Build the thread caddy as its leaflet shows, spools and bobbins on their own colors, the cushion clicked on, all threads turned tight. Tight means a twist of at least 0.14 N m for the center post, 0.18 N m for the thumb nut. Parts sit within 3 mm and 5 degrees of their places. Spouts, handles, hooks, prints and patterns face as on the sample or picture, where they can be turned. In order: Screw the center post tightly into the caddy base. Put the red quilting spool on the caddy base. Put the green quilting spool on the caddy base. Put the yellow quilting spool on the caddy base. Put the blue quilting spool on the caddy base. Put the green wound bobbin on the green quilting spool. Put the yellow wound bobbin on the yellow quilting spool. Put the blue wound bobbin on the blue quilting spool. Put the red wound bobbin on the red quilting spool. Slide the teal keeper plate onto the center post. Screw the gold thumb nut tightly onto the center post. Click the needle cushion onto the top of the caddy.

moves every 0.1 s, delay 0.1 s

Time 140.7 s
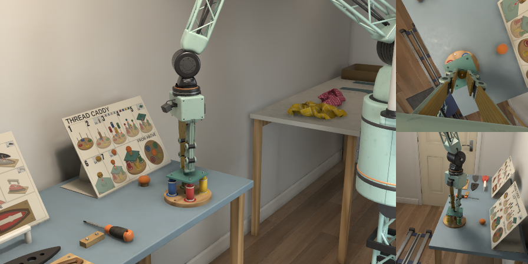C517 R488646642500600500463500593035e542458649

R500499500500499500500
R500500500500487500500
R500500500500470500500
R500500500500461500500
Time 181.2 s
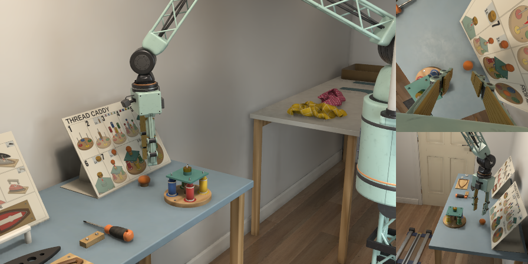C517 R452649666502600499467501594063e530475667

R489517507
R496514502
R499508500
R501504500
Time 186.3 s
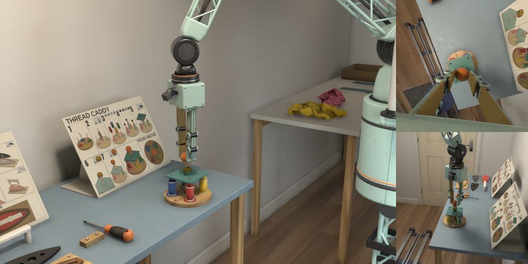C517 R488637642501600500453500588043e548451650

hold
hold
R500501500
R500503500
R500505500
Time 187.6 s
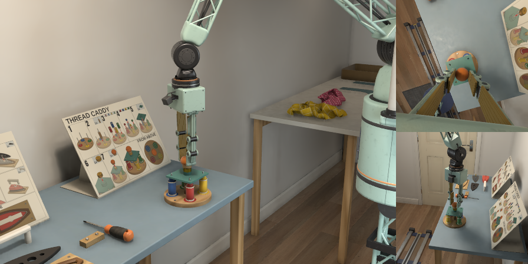C517 R488640642500600500453500588043e546453650

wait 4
R500503500
R500506500
R500509500
R500512500
hold
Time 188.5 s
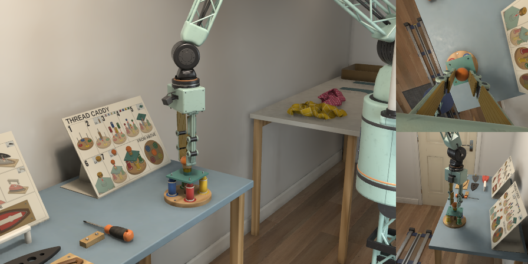C517 R488640642500600500453500588043e546453650

hold
R500508500
R500505500
R500501500
R500499500
hold
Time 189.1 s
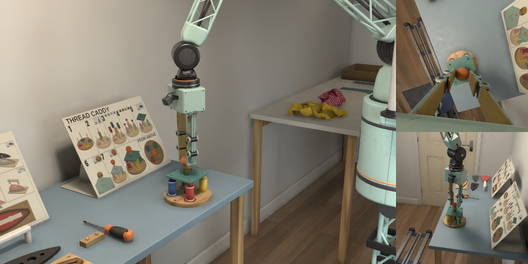C517 R488640642500600500453500588043e546453650

R500498500
hold
hold
R500500500
hold
hold
hold
R500500500500500500514
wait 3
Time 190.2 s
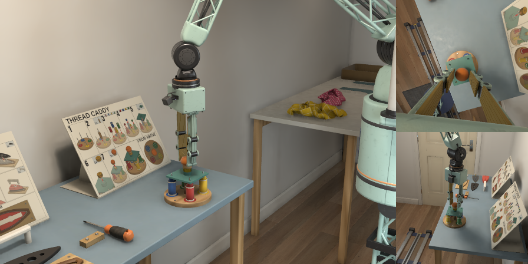C517 R488640642500600500453500588056e546453650

hold
hold
R500489500
R501477500500500501500
R504465500500500503500
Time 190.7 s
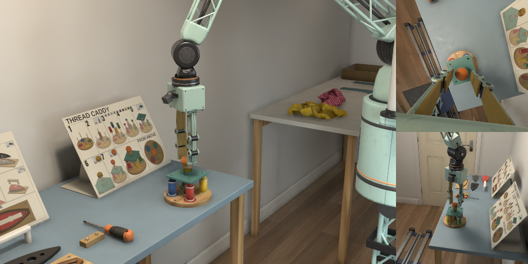C517 R488637642500600500453500588058e547452650

R509461501500500504500
R519464503499500506500
R528471504499500508500
R530478505499500507500
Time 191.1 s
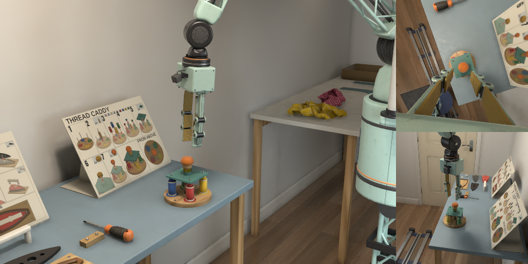C517 R494622642491600499453497588058e559438652

R527483504499500505500
R519489503499500503500
R513493502500500502500
R506497501
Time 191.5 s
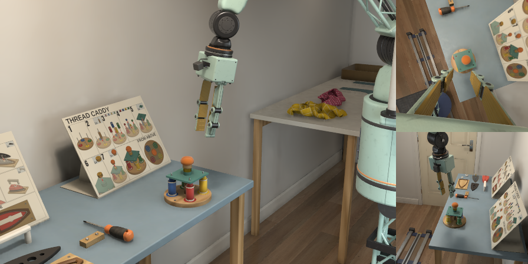C517 R504615644482598497454494588058e571427654

hold
hold
hold
hold
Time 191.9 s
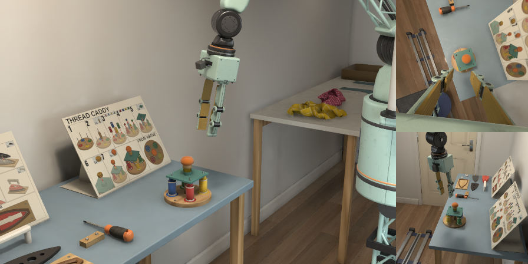C517 R505615644482598498454494588058e573426654

hold
hold
hold
hold
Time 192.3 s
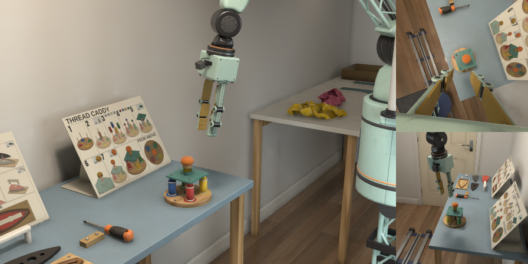C517 R505615644483598498454494588058e573426654

hold
hold
hold
hold
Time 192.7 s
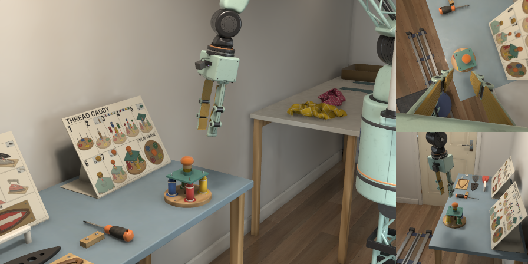C517 R505615644483598498454494588058e573426654

done
